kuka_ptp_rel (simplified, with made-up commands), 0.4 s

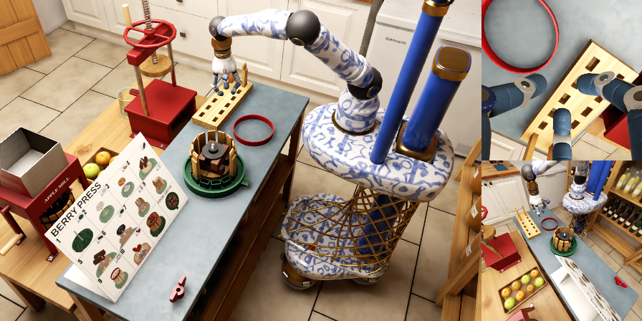R joints -46 43 -54 91 35 70 -16, 530 90 211, -9 -1 -100, 100 0 -9, 32, tips 0 -24 146, 21 12 147, -21 12 147. Torso joints 579. Base. Camera -34 1184 1164, 28 -61 -74, -90 -43 1

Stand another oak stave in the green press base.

PTP_REL {A1 16.33, A2 7.32, A3 2.06, A4 -12.68, A5 2.18, A6 4.23, A7 -7.52}
GRIP(31.6)
